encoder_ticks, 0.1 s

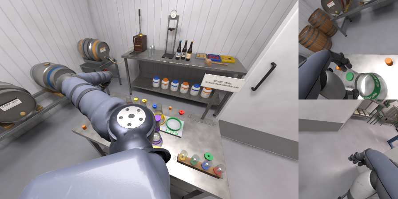R joints 104 33 -76 110 -107 97 -106, 516 -81 444, 0 0 -100, 100 0 0, 96, tips 15 -12 123, 21 106 124, 4 106 125, -13 107 122, -28 104 102. L joints 87 131 -113 67 69 -87 123, -144 771 169, -1 0 -100, 100 4 -1, 49, tips 15 -15 124, 24 -78 125, 6 -79 125, -10 -41 66, -21 -39 59. Torso joints 753. Head 75 41. Camera 73 82 693, 20 73 -66, 96 -27 0
3235,2421,1181,3299,825,3155,839,96,15,-12,123,21,106,124,4,106,125,-13,107,122,-28,104,102,3038,3539,764,2810,2831,1060,3447,49,15,-15,124,24,-78,125,6,-79,125,-10,-41,66,-21,-39,59,753,2896,2514

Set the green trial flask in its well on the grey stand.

3235,2422,1181,3300,825,3155,839,96,15,-12,123,21,106,124,4,106,125,-13,107,122,-28,104,102,3049,3536,752,2802,2830,1069,3448,21,15,-26,124,24,-66,125,6,-68,125,-10,-41,65,-21,-39,59,753,2895,2514
